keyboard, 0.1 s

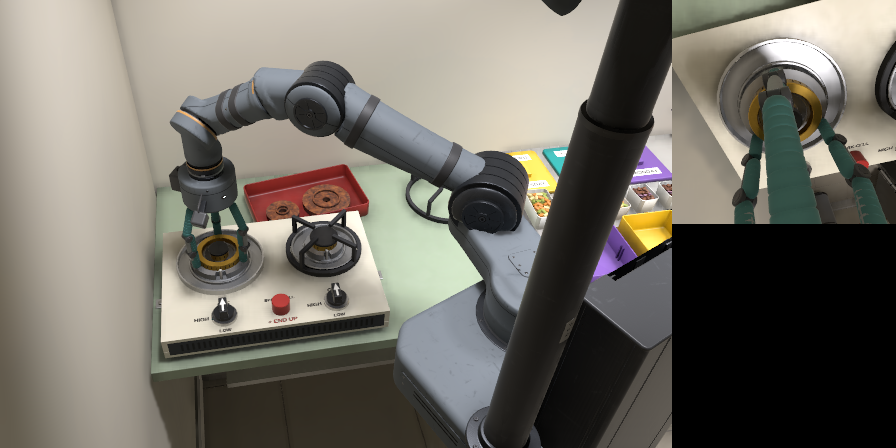R -222 892 908, 0 100 0, 76 0 65, 88. Base. Camera 987, 1 67 74, 100 -1 0

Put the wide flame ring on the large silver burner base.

> z13
